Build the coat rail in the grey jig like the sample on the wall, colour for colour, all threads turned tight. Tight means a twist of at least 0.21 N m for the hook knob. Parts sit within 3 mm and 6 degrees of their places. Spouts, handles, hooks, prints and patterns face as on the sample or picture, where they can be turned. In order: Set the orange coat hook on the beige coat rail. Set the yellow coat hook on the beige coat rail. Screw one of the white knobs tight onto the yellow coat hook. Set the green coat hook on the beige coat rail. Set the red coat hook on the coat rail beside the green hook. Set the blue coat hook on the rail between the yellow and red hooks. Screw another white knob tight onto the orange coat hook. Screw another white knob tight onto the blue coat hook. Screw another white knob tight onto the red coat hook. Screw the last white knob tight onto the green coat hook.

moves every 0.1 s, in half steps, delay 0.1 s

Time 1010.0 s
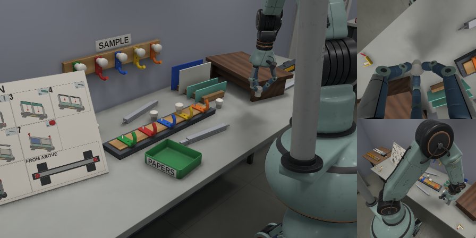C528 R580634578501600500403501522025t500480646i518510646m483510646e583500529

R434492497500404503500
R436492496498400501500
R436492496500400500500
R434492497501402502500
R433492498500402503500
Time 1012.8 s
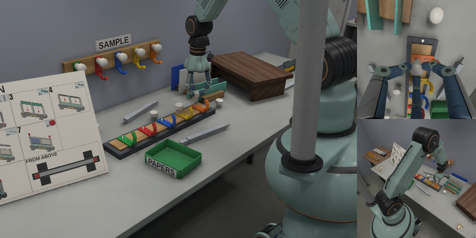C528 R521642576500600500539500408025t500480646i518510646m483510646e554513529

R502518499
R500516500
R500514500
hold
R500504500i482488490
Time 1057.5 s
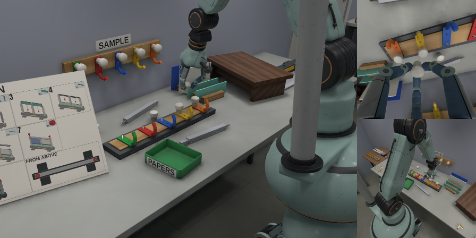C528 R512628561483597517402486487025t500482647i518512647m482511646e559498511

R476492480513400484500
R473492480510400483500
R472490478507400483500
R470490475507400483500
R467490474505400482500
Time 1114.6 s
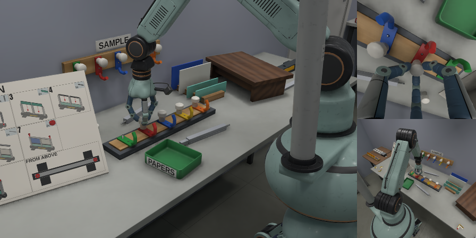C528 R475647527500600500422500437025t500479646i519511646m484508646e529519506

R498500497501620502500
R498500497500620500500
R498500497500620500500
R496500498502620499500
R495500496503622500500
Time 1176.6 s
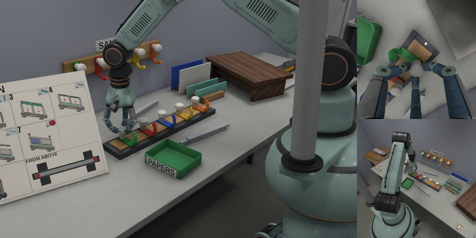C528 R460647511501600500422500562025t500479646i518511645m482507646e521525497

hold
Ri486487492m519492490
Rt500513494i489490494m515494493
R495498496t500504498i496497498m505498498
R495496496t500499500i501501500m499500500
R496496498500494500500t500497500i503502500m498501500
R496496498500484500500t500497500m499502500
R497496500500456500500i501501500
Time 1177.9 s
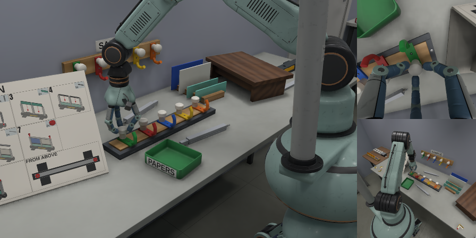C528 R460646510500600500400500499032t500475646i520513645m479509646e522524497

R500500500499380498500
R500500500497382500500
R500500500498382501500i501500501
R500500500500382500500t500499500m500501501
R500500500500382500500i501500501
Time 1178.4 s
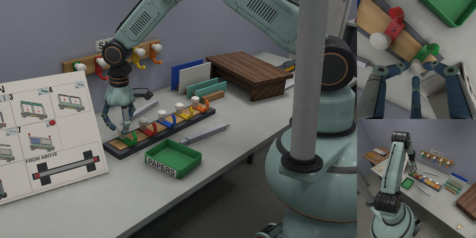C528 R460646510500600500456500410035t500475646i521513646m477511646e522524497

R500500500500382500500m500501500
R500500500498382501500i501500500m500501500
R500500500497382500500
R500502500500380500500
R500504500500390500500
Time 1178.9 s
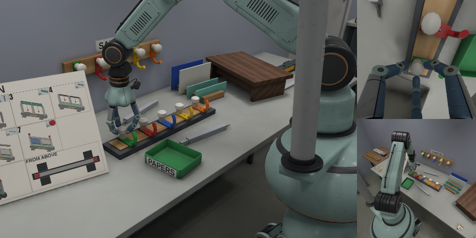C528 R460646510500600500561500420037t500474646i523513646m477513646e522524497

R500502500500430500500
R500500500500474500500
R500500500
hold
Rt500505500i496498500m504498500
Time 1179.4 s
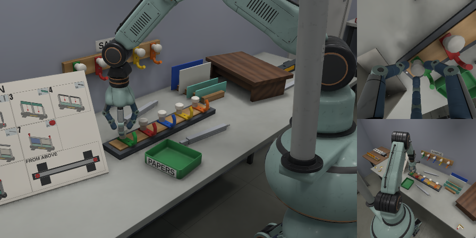C528 R460647510500600500593500462037t500474646i523513646m477513646e522524497

hold
R500502500t500505500i496498500m504498500
R500504500500504500500t500505500i501500500m504498500
R500504500500512500500t500504500m504498500
R500502500500536500500t500502499i495497498m503498498
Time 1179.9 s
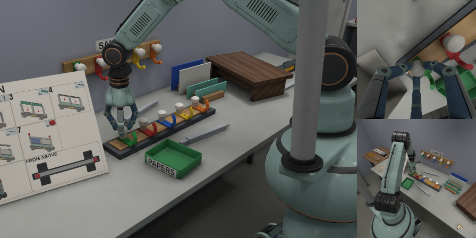C528 R460647510500600500592500460028t500480647i522512647m481511647e521524497

R500502500500564500500t500506497i487493495m510494495
R500502500500592500500t500512494i480490491m516490491
R500500500500610500500t500511495i483492492m513492493
R500500500502620499500i483492492m513492493
R499500498502620499500t500513494i481491491m515491492
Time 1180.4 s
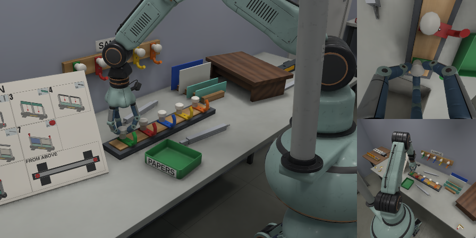C528 R460647511500600500539500408025t500481646i520511646m483510646e521524497

R499500498500620500500t500514493i479490489m517490490
R499500498501620502500t500515493i478490489m518490490
R499500498503622500500t500516492
R498500497502620499500
R498500497500620500500
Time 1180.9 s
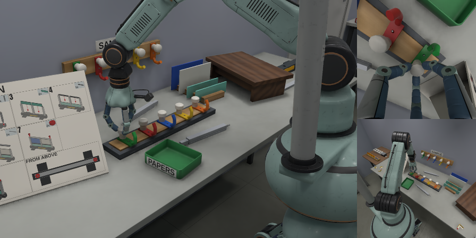C528 R460647511500600501433501426025t500480646i520510646m483509646e521524497

R498500497501618502500
R496500498501620502500
R496500498500620500500
R496500498500620500500i481491490m519493490
R495500496501612502500
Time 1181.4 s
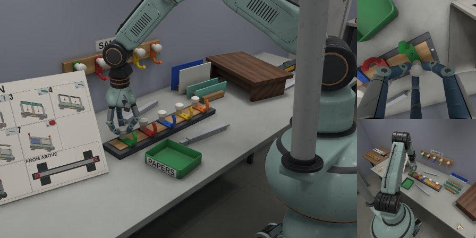C528 R460647511501600500404501528025t500480646i518510646m482507646e521525497

R495500496501570502500
R494500499
R494500499500504500500i483488490m521493489
hold
hold
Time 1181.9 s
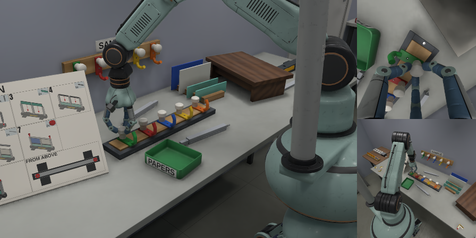C528 R460647510501600500424501565025t500480646i518511646m481508646e521524497

Rt500512494i487491493m516494492
R494498499t500504498i495497498m506498498
R494496499501492502500t500499500i501501500m499501500
R494496499501482502500t500497500i503502500m498502500
R496496498500456500500t500497500i504502500m497503500
R497496500498428501500i502501500
R500496500498404501500
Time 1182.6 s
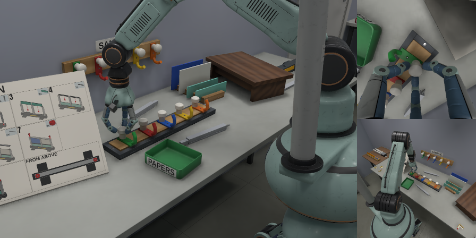C528 R460647510500600500415500552032t500476646i520512646m478509646e521524497

R501498502500388500500
R500500500499384498500
R500500500499382498500
R500500500498384501500
R500500500498384501500
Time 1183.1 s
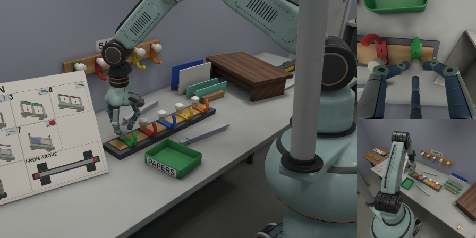C528 R460646510500600500411500455034t500475646i521513646m477511646e522524497

R500500500500382500500
R500500500500382500500i501500500m500501500
R500500500500384500500t500499500m500502500
R500500500500384500500
R500500500499380498500
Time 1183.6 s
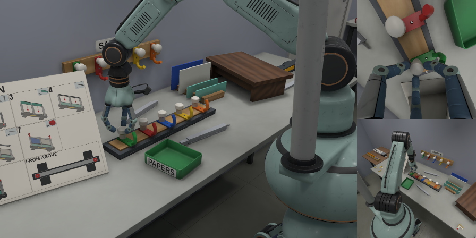C528 R460646510500600500498500400035t500475646i522513646m477511646e522524497

R500500500499382498500t500499500m500501500
R500502500498384501500
R500504500498390501500i501501500
R500502500500432500500
R500502500500476500500
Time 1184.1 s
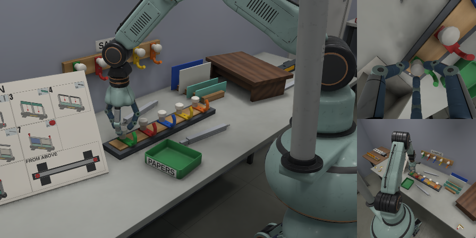C528 R460647510500600500583500444036t500474646i522513646m477513646e522524497

R500500500
R500500500500500500500
Rt500505500i497498500m504498500
R500502500
Rt500505500i497498500m504498500
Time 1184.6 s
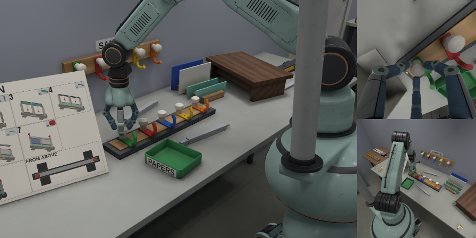C528 R460647510500600500592500462033t500476646i522513646m479512647e522524497

R500502500500504500500t500505500i501500500m504498500
R500502500500512500500t500505500m504498500
R500502500500536500500t500501500i499499500m501499500
R500502500500564500500t500506497i490495497m508495496
R500502500500592500500t500512494i483491492m516490491
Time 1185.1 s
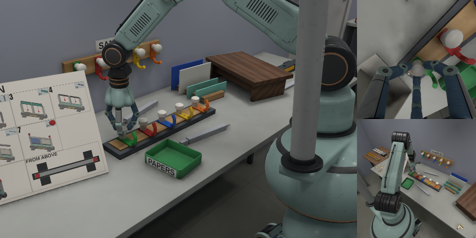C528 R460647510500600500583500445028t500480647i522512646m482511647e521524497

R500502500500610500500t500513493i482491491m517489490
R500500500502618499500t500511495i485492493m513491493
R502500499502620499500t500513494i483491492m515491492
R500500497502620499500t500515493i481490491m517490490
R500500497500618500500t500516492i480490490
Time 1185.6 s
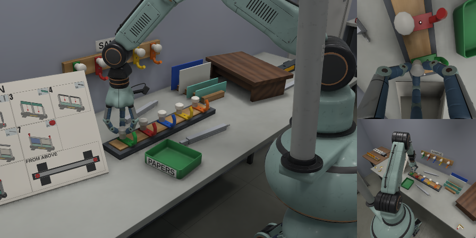C528 R460647511500600500505500400025t500481646i520511646m483509646e521525497

R499500498501620502500i481491490
R498500497503620500500
R498500497500620500500
R498500497500622500500
R498500497500622500500
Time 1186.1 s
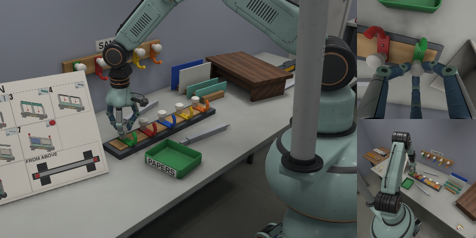C528 R460648511500600500408500462025t500480646i520510645m483508646e521525497

R495500496501612502500
R495500496501570502500t500516492i483491491
hold
R493500497500504500500
Ri484490492m519492490
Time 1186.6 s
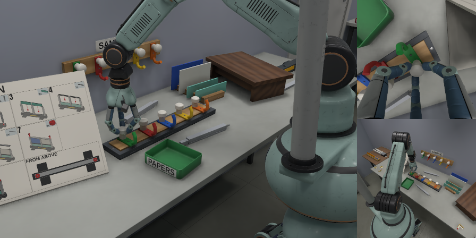C528 R460648511500600500403500525025t500480646i519511645m482507646e521525497

hold
Rt500513495i488492495m515494493
Rt500504498i496497498m505498498
R496498498t500499500i501501500m499501500
R496498498498492501500t500497500i503502500m498502500
R496496498498482501500t500497500i503502500m498502500
R497496500500456500500i501501500
R500496500500428500500
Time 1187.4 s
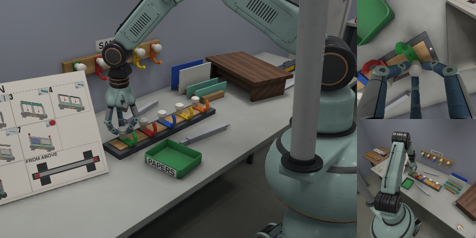C528 R460647510500600500403500522031t500476647i520511646m479508646e521524497

R500498500500404500500
R500498500498390501500
R500500500498382501500m499502500
R500500500500382500500
R500500500500382500500
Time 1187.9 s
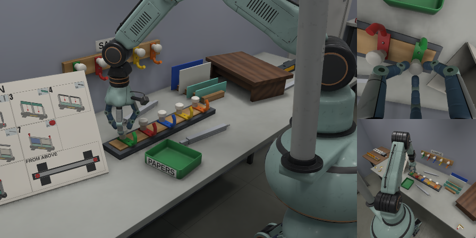C528 R460647510500600500422500437033t500475647i521512646m478510646e522524497

R500500500500382500500t500499500i501501501m499502500
R500500500498384501500
R500500500497382500500i501501501
R500500500499380498500i501500500m500501500
R500500500500382500500i501500500
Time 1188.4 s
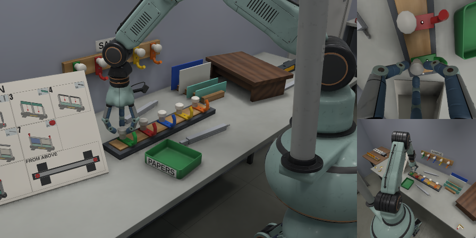C528 R460647510500600500521500402036t500474647i522513647m477512646e522524497

R500502500498382501500
R500504500498388501500
R500502500500430500500
R500500500500476500500
hold
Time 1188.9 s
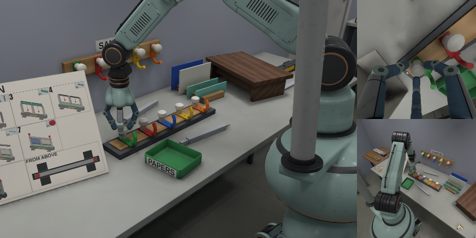C528 R460647510500600500592500461037t500474647i523513647m477513646e521524497

hold
R500502500t500505500i496498500m504498500
hold
R500502500500504500500t500505500i496498500m504498500
R500502500500512500500t500505500i500501500m504498500
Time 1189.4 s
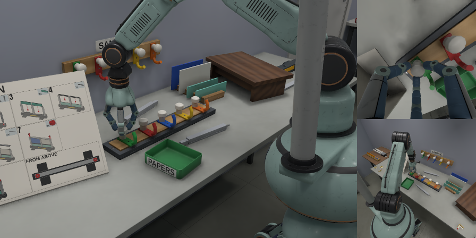C528 R460647510500600500593500462030t500478647i521512647m480511646e521524497

R500502500500536500500t500505500i500501500m500501500
R500502500500564500500t500503499i495497498m503498499
R500502500502592499500t500507496i487493494m509494495
R500502500502610499500t500511494i482490491m515491492
R499500498503618500500t500512494i482491491
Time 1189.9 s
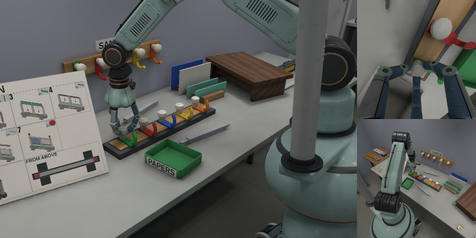C528 R460648510500600500558500418026t500481646i521511646m482510646e521525497

R499500498501618502500t500513493i480490490m515492492
R499500498500622500500t500515493i478489489m517491491
R499500498500622500500t500516492i477490488m517491491
R499500498502622499500i477490489
R498500497502620499500
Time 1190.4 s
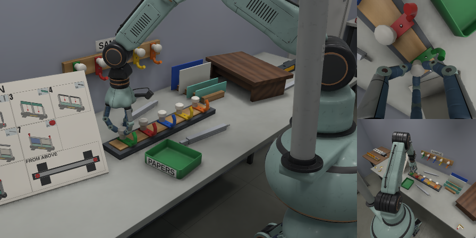C528 R460648511500600500453500412025t500481646i520510646m483509645e521525497

R498500497501620502500
R498500497501620502500
R495500496500620500500
R495500496500612500500
R495500496501570502500i480491490m519494491
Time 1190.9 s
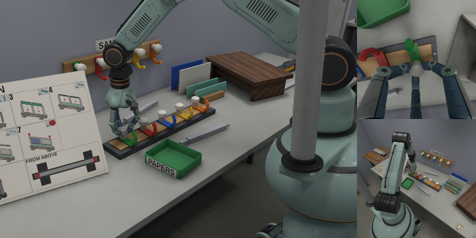C528 R460648511501600500400501504025t500480646i519510646m482507645e521525497

R494500499501526502500
hold
R493500497500500500500
hold
hold
R494498499t500513494i486492493m515495493
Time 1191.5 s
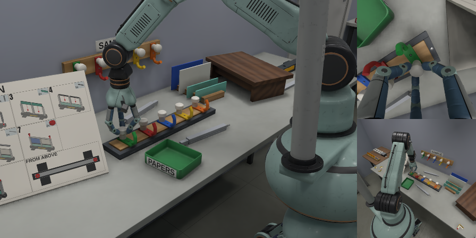C528 R460648511501600500403501525025t500480646i519510646m482508646e521525497

Rt500504498i495497498m505499498
R494496499500492500500t500499500i501501500m499501500
R496496498500482500500t500497500i503502500m498502500
R496496498498456501500t500497500i503502500m497502500
R497494500498428501500m498502500
R500496500498404501500
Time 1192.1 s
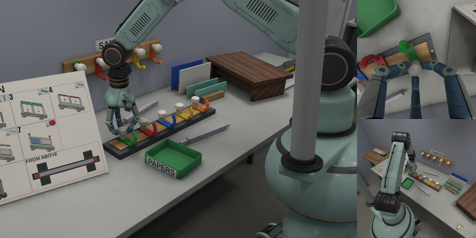C528 R460647510500600500400500509032t500475647i521511646m479509646e521525497

R500500500500390500500t500500499
R500500500500384500500
R500500500500382500500m500501500
R500500500498384501500
R500500500497382500500t500499500i500501500m500502500
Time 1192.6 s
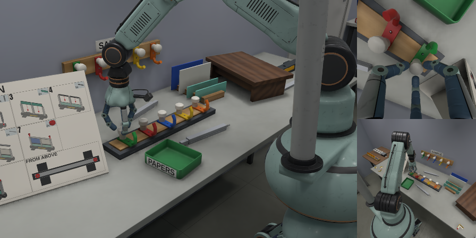C528 R460647510500600500448500415034t500474646i522512646m478510646e522524497

R500500500500382500500
R500500500500384500500i501501500m499502500
R500500500500382500500
R500500500498384501500
R500502500498384501500
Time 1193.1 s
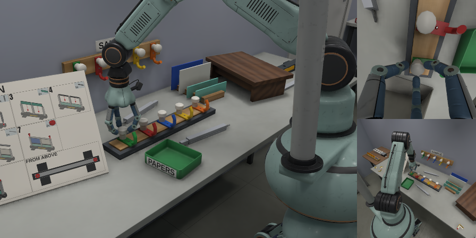C528 R460647510500600500552500415037t500474646i523513646m477513646e522524497

R500504500500390500500
R500502500500430500500
R500500500
hold
hold
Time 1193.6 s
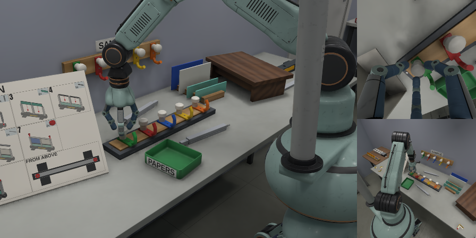C528 R460647510500600500593500462037t500474646i523513646m477513646e522524497

R500502500t500504500i496498500m503498500
hold
R500502500500504500500i496498500m503498500
R500502500500512500500t500504500i501500500m504498500
R500502500500536500500
R499502498500564500500t500504501m499501501
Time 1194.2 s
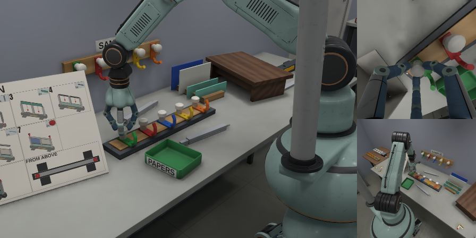C528 R460647510500600500591500458030t500478646i521512647m480511646e521524497

R500502500502590499500t500504500m499501500
R500500500502608499500t500504498i492496497m507496497
R500500500500616500500t500510495i483491493m515491493
R502500499500620500500t500515492i478488489m520488489
R502500499502622499500i479490489m517490490
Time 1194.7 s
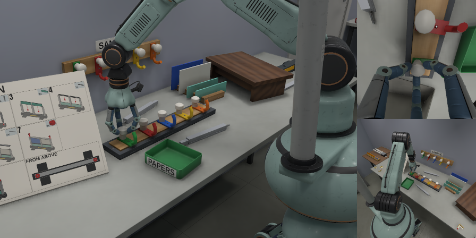C528 R460648510500600500529500404026t500481646i521511646m483509645e521525497

R499500498502620499500i480490490
R499500498500620500500m517492491
R499500498501620502500
R498500497503620500500
R498500497500612500500
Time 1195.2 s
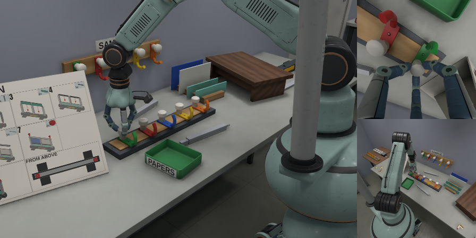C528 R460648511500600500426500433025t500480646i521510646m484508645e521525497

R498500497500570500500
hold
Ri482490491
hold
Rt500512495i487492494m513495494
R495498496t500504498i495497498m505498498
Rt500499500i501501500m499501500
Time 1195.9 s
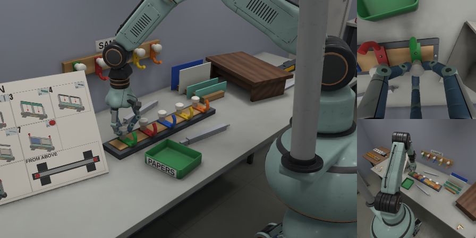C528 R460648511500600500402501481025t500479647i520510646m483507645e521525497

R497496495500494500500t500497500i503502500m498502500
R498496497500484500500t500497500i503503500m497503500
R499496498498456501500t500499499i502501500
R500496500498428501500i499500500
R500498500500408500500i499500500
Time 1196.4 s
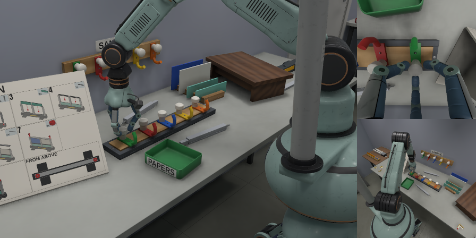C528 R460647510500600500406500465034t500474647i523512646m479509645e521524497

R500500500500398500500
R500500500498394501500
R498498501498392501500
R500500500500394500500t500499500m499502500
R500500500500396500500i501501500
